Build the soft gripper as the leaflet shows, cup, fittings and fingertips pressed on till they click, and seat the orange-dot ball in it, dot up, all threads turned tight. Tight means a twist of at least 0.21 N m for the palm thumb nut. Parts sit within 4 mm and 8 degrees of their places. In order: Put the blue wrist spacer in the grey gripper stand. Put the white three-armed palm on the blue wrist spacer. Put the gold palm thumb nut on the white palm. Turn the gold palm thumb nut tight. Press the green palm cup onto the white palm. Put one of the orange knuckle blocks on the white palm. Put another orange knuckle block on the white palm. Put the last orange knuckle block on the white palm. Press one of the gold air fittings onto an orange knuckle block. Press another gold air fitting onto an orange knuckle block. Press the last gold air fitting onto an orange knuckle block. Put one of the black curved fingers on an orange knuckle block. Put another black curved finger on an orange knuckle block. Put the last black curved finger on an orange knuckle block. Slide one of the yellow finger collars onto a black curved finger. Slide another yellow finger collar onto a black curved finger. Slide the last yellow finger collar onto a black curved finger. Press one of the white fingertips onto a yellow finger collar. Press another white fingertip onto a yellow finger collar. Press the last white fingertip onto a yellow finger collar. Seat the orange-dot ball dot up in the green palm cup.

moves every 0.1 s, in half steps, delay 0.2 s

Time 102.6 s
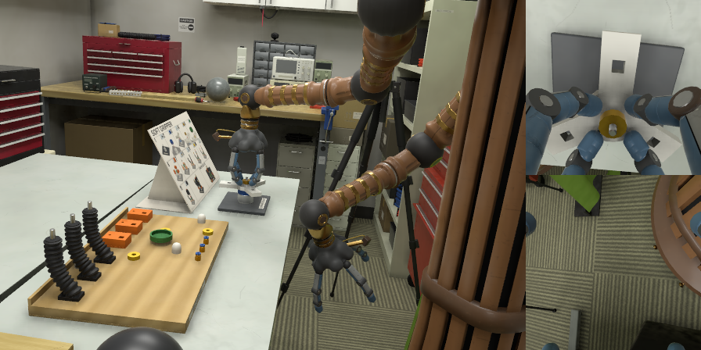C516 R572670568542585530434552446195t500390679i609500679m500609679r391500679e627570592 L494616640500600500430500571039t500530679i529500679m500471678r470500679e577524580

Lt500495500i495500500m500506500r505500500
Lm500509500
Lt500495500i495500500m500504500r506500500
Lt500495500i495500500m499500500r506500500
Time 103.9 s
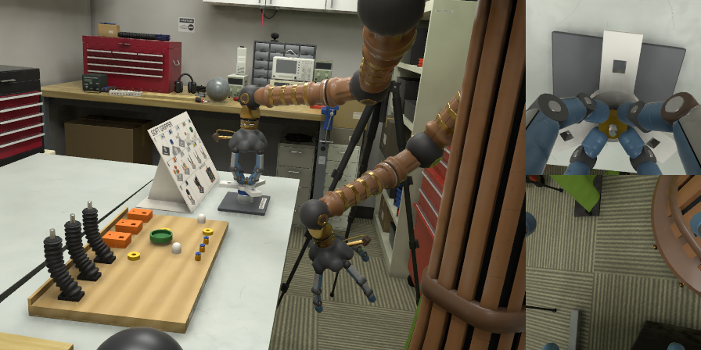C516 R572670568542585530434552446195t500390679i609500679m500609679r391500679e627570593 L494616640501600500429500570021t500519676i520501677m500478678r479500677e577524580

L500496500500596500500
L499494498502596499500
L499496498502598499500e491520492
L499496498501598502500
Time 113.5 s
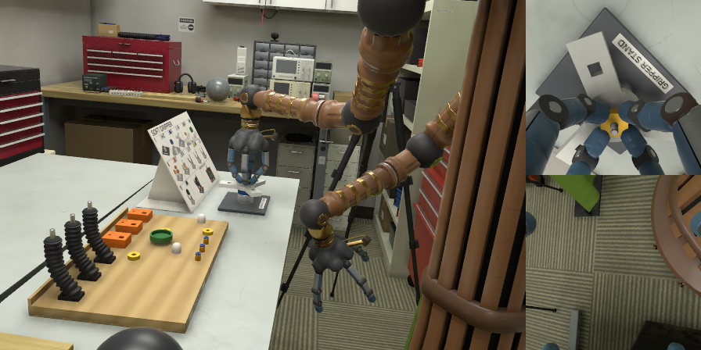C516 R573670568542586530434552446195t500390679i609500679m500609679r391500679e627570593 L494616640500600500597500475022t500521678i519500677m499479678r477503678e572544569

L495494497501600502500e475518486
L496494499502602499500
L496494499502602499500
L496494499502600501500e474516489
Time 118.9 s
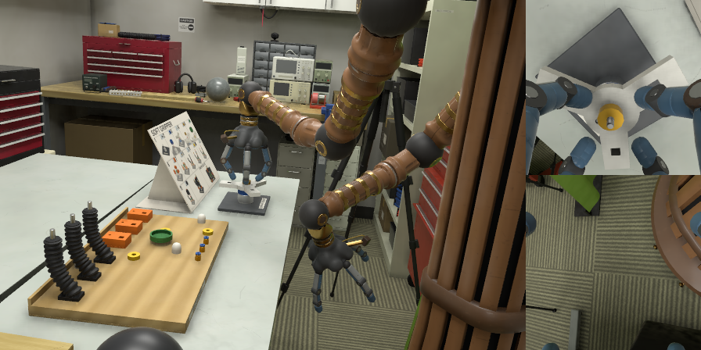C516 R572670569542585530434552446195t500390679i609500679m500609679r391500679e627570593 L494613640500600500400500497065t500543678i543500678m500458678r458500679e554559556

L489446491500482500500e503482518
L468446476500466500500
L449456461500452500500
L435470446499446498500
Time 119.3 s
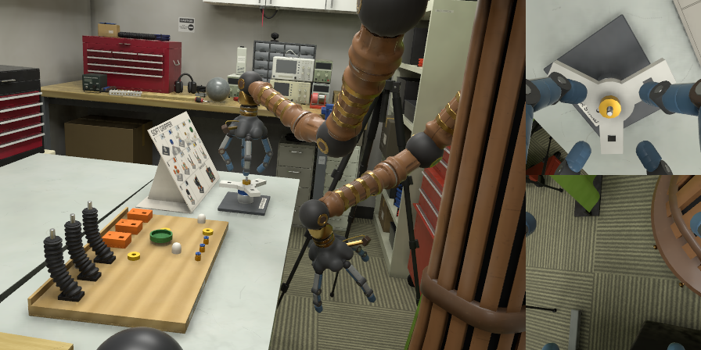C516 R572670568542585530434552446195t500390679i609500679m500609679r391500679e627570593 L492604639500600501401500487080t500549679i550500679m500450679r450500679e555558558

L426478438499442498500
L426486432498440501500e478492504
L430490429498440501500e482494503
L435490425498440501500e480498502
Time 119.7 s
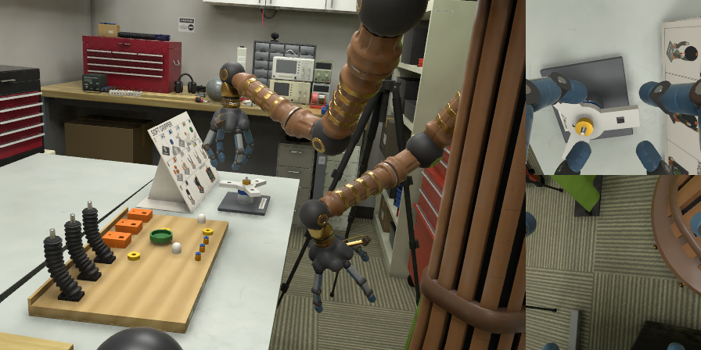C516 R572670568542585530434552446195t500390679i609500679m500609679r391500679e627570593 L479598628500600501413501451080t500549679i550500679m500450679r450500679e551557558

L438492422498440501500e479500498
L441494419498440501500e480500497
L444498414498440501500e480500495
L450502414498442501500e491492507
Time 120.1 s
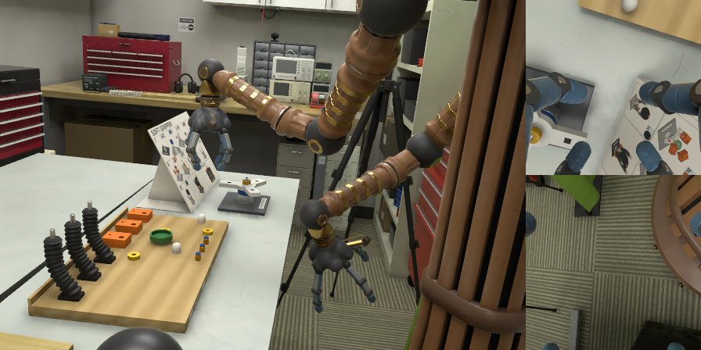C516 R572670568542585530434552446195t500390679i609500679m500609679r391500679e627570593 L462596610500600501449501414080t500549679i550500679m500450679r450500679e547557558

L456506413498442501500e505474526
L462512411498440501500e513462538
L468516409498440501500e511452545
L473520406498442501500e503462532
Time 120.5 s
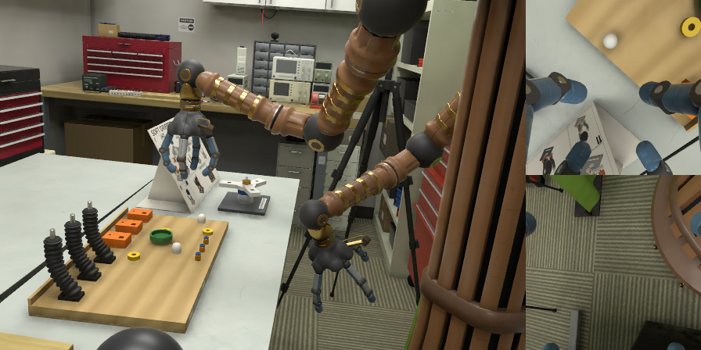C516 R572670568542585530434552446195t500390679i609500679m500609679r391500679e627570593 L450597590501600501493501400080t500549679i550500679m500450679r450500679e546555559

L477520405496442501500e493484512
L481522404496440501500e487500499
L483522405498440501500e484504496
L488526408498442501500e486504494
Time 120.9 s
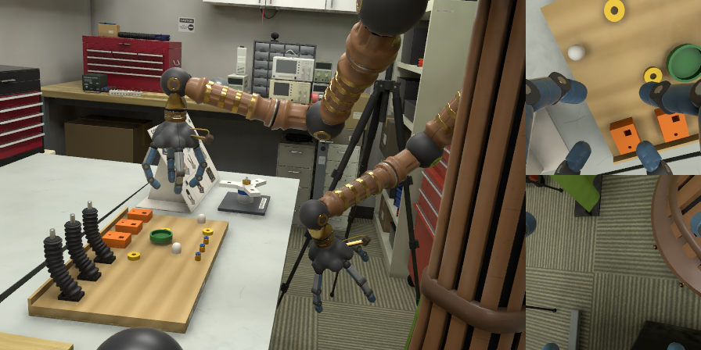C516 R572670568542585530434552446195t500390679i609500679m500609679r391500679e627570592 L444602569500600501539501408080t500549679i550500679m500450679r450500679e547548566

L494530412498446501500e488504493
L497534426498450501500
L500536442498456501500
L502540464498466501500
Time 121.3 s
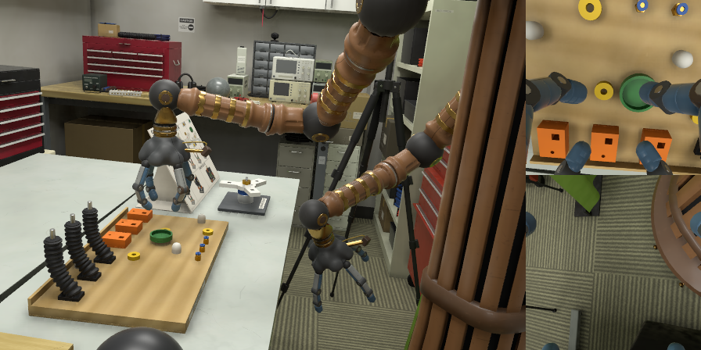C516 R572670568542585530434552446195t500390679i609500679m500609679r391500679e627570593 L441609549500600501575500433080t500549679i550500679m500450679r450500679e544549564

L503540480498476501500
L504532491
L503522495500498500500
L502510499
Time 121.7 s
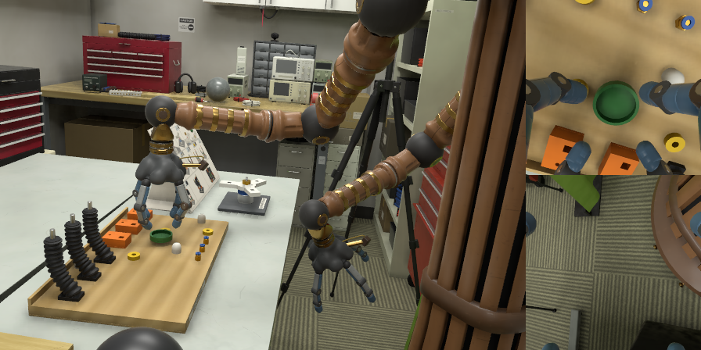C516 R572670568542585530434552446195t500390679i609500679m500609679r391500679e627570593 L441618542500600500588500453080t500549679i550500679m500450679r450500679e543551563

L502502499
hold
hold
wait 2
L504498501
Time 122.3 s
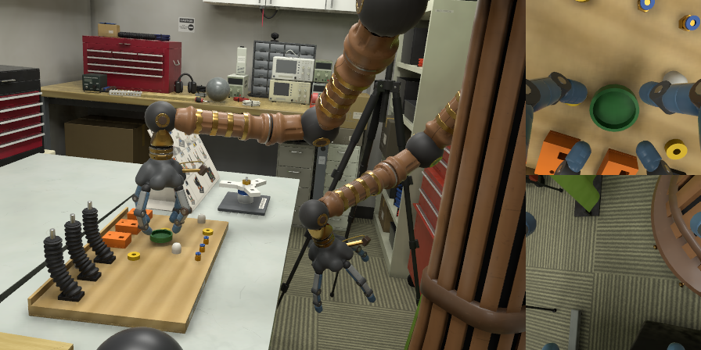C516 R572670568542585530434552446195t500390679i609500679m500609679r391500679e627570593 L441621542500600500588500453080t500549679i550500679m500450679r450500679e543552562

hold
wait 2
L504508499e501498502
L503520497501500502500e502502499
L504524499
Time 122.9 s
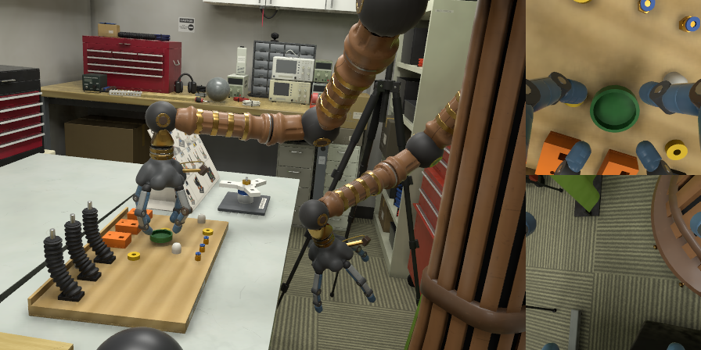C516 R572670568542585530434552446195t500390679i609500679m500609679r391500679e627570593 L441621542500600500588500453080t500549679i550500679m500450679r450500679e543552562

L502524499
L502522499
L504516499
L504508499
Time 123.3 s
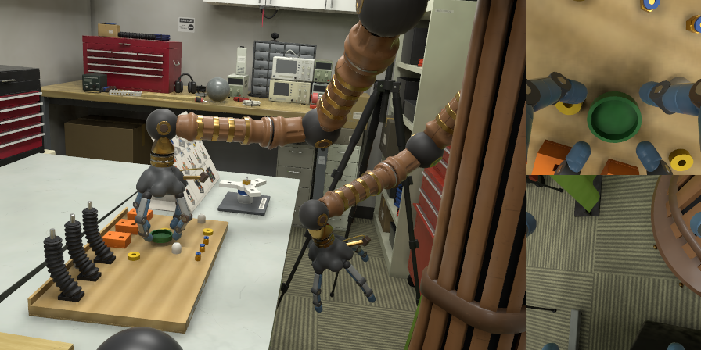C516 R572670568542585530434552446195t500390679i609500679m500609679r391500679e627570593 L441626542500600500588500453080t500549679i550500679m500450679r450500679e544553561

hold
hold
hold
Lt500495500i495500500m500505500r505500500
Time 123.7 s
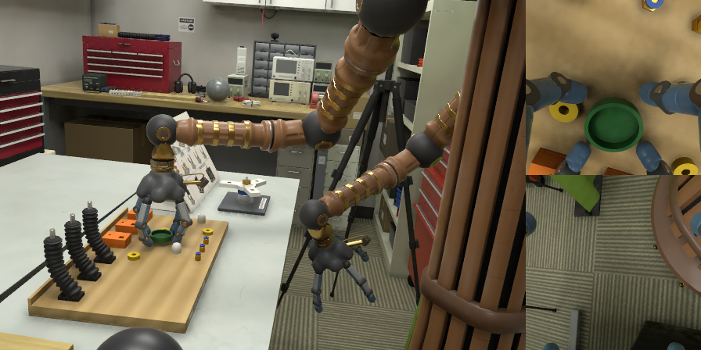C516 R572670568542585530434552446195t500390679i609500679m500609679r391500679e627570593 L441629542500600500588500453080t500549679i550500679m500450679r450500679e544554560

Lt500489500i490500500m500511500r511500500
Lt500489500i489500500m500511500r512500500
Lr507500500
Lt500495498i492500497m500508497r508500497
Lt500488495i483500493m500518493r518500493
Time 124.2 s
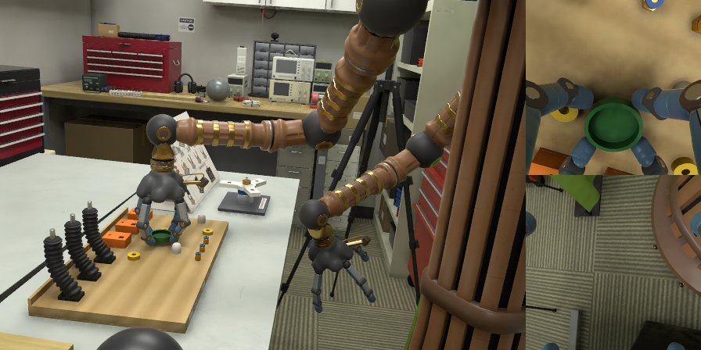C516 R572670568542585530434552446195t500390679i609500679m500609679r391500679e627570593 L441629542500600500588500453059t500539679i540500679m500460679r460500679e544554560

Lt500481491i474500488m500527487r527500487
Li474500488m500527487r527500487
L502488499t500482492
L502472499
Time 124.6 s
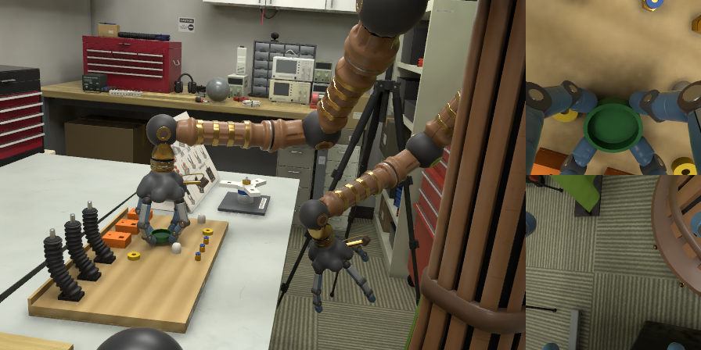C516 R572670568542585530434552446195t500390679i609500679m500609679r391500679e627570593 L441629542500600500588500453054t500536678i536500677m500463678r463500678e544554560

L506460507
L514452519
L521450538e517476524
L533456555e529472529
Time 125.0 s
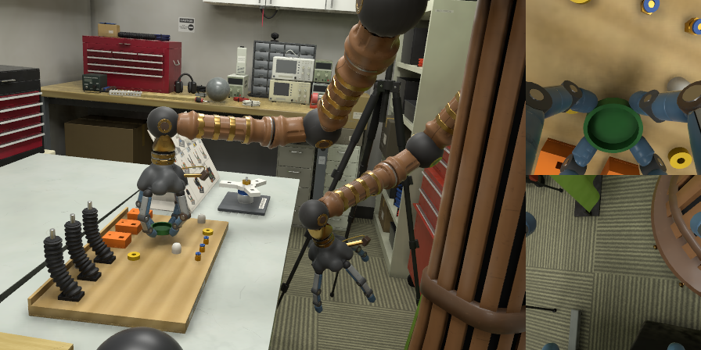C516 R572670568542585530434552446195t500390679i609500679m500609679r391500679e627570593 L442624542500600501588501453054t500536678i536501677m500463677r463500678e544553561

L541462569e539474526
L545466578e544474523
L549468584e546472522
L550472586e545474520
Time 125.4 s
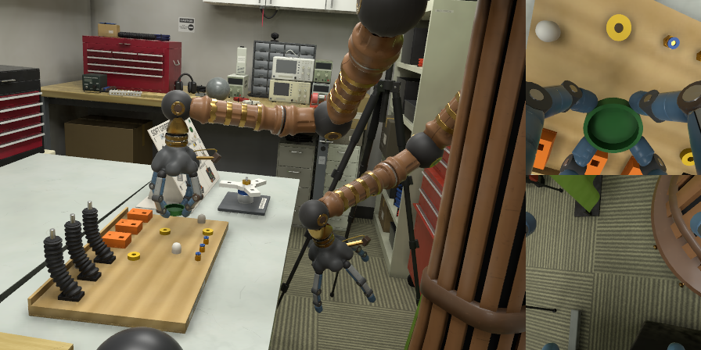C516 R572670568543585530434552446195t500390679i609500679m500609679r391500679e627570593 L448615554499600501588501453054t500536678i536501677m500463677r463500678e552548567

L550476588i475498489m499526488e543474519
L548478588e540472518
L548478588
L550476588
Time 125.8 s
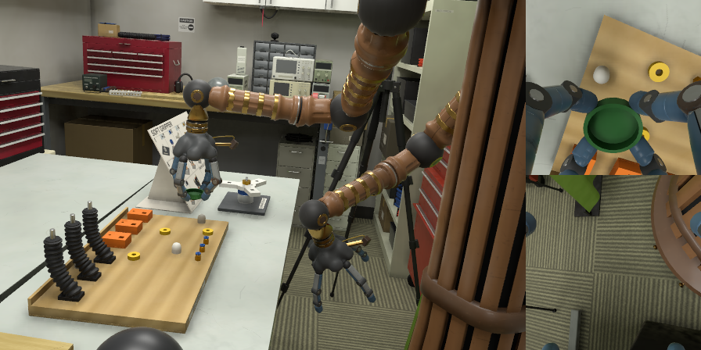C516 R572670568542585530434552446195t500390679i609500679m500609679r391500679e627570592 L460608576499600500588501453054t500536678i536500677m500463678r463500678e563542571

L550476588499500498500
L550476588e528468517
L550478586e527468515
L550476588e525470514
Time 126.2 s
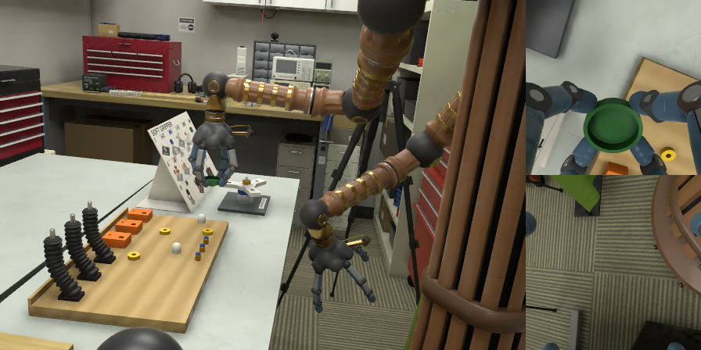C516 R572670568542585530434552446195t500390679i609500679m500609679r391500679e627569592 L470603596500600500588500453054t500536678i536500677m500462678r463501678e572536574

L548478586e518472513
L548478588e516472512
L548480586e512472511
L547486584e507472510
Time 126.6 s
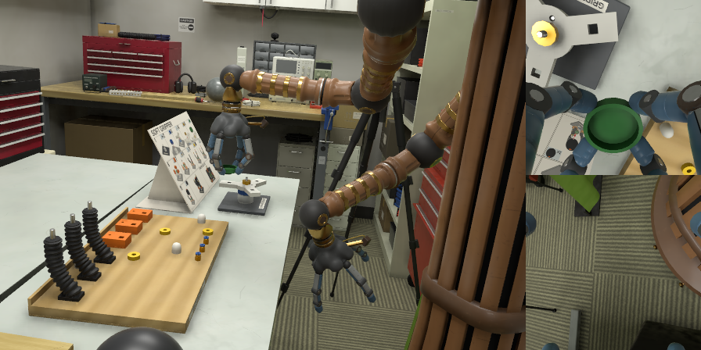C516 R572670568542585530434552446195t500390679i609500679m500609679r391500679e627570593 L481599615500600499588500453054t500536678i536500677m500462678r463501678e578530577

L545496577e501478510
L540502568
L529516550
L517530530
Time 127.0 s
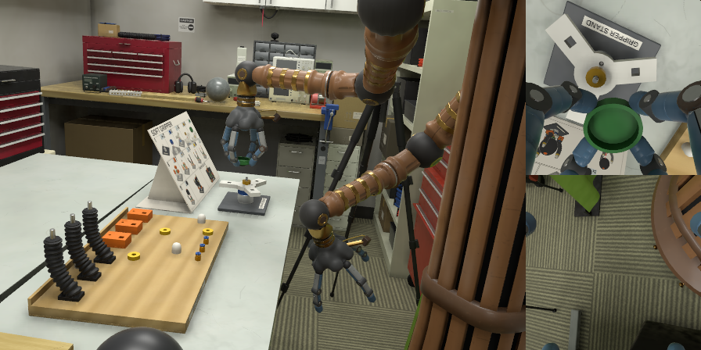C516 R572670568542585530434552446195t500390679i609500679m500609679r391500679e627570592 L491597634500600499588500453054t500536678i536500677m500462678r463501678e580524579

L508534512
L502530501
L501518498
L501506498
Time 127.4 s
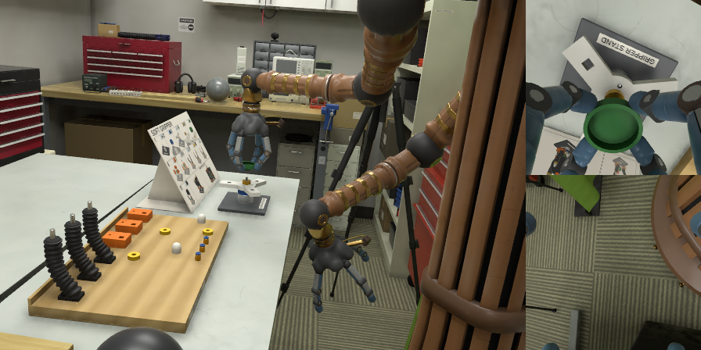C516 R572670568542585530434552446195t500390679i609500679m500609679r391500679e627570593 L494603640500600499588500453054t500536678i536500677m500462678r463501678e579525579

hold
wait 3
L499500496
hold
hold
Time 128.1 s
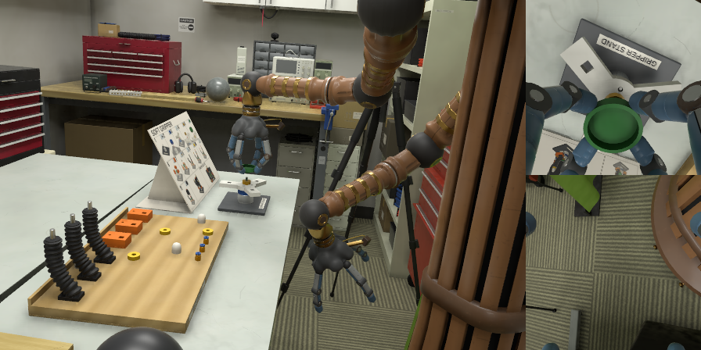C516 R572670568542585530434552446195t500390679i609500679m500609679r391500679e627570593 L495605640500600500588500453054t500536678i536500677m500462678r463501678e579526579

hold
Li476500489r526498488
L499502498
L501506498
L501508498
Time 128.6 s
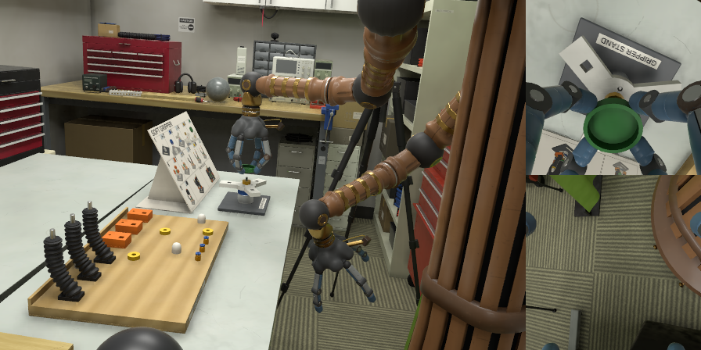C516 R572670568542585530434552446195t500390679i609500679m500609679r391500679e627570593 L494606640500600500588500453054t500536678i536500677m500462678r463500678e579526579

L501508498
L501508498
L501508498
L501506498i475498489r526500488
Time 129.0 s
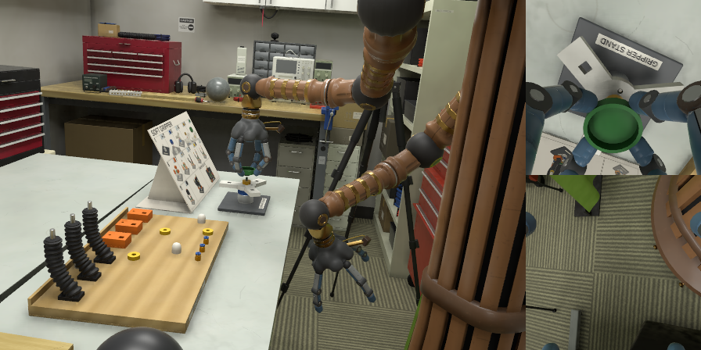C516 R572670568542585530434552446195t500390679i609500679m500609679r391500679e627570593 L494608640500600500588500453054t500536678i536501677m500462678r463500678e578527578

L499506498
L499508498
L501508498
L501512498e494498502
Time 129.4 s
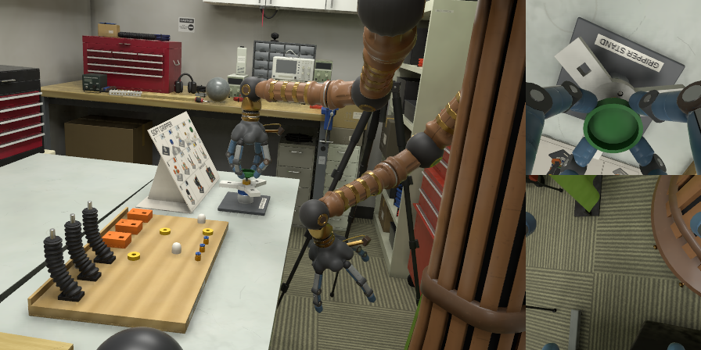C516 R572670568542585530434552446195t500390679i609500679m500609679r391500679e627570593 L494610640500600500588500453053t500536678i536500677m500463677r463500678e578528578

L499510498
L500508500
L499512498
L499516498
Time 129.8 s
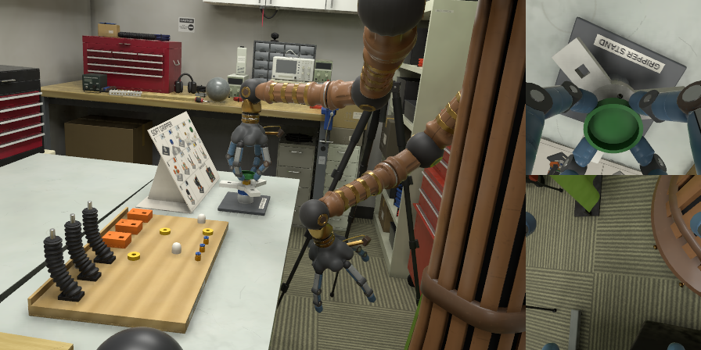C516 R573670568542585530434552446195t500390679i609500679m500609679r391500679e627570592 L494611640500600500588500453053t500536678i536500677m500463677r463500678e578528578

L499520498
L499522498i475500488m501526488r527499487
L499524498
hold
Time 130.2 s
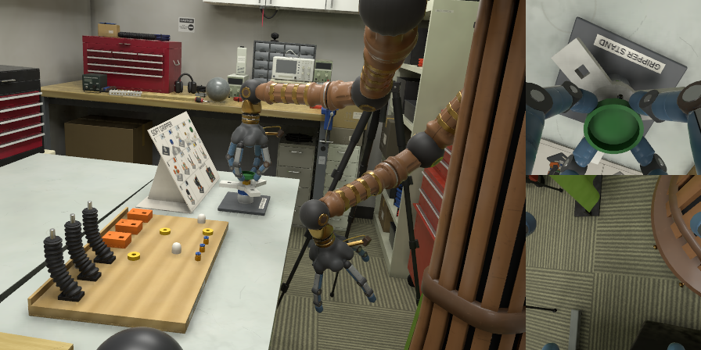C516 R573670568542585530434552446195t500390679i609500679m500609679r391500679e627569592 L495612640500600500588500453053t500536678i536500677m499463677r463501678e577528578

L499500498
hold
hold
R501498498
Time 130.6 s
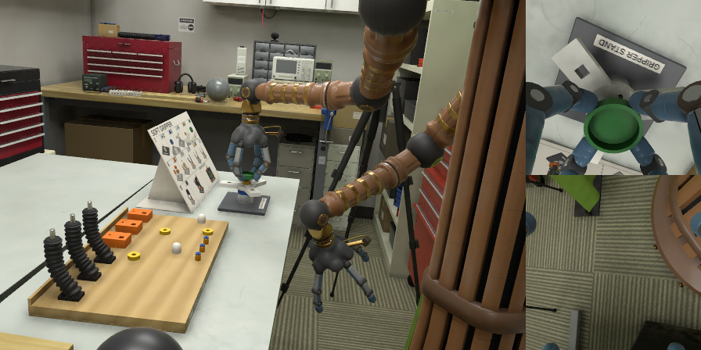C516 R573670568542585530434552446195t500390679i609500679m500609679r391500679e627570592 L494612640500600500588499453053t500536678i536501677m500463677r463501677e577528578

hold
hold
L499498498
hold
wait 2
